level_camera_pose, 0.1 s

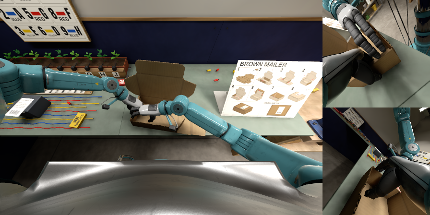R -98 498 254, -40 92 6, -91 -40 11, 77, tips 15 7 125, 21 95 125, 4 102 125. L -143 541 314, -10 99 1, -99 -10 8, 6, tips 13 -37 122, 21 -57 124, 4 -59 124. Base. Head 0 57. Camera 565, 0 84 54, 100 0 0
R476625313460592506409460511077t500500500i500500500m500500500 L464635328490599501401490508006t500500500i500500500m500500500 B500500500 E500500

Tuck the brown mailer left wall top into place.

R477619313463593506408463511064t500507500i500486501 L464636328490599501401490509000t500496499i500505499m500501499
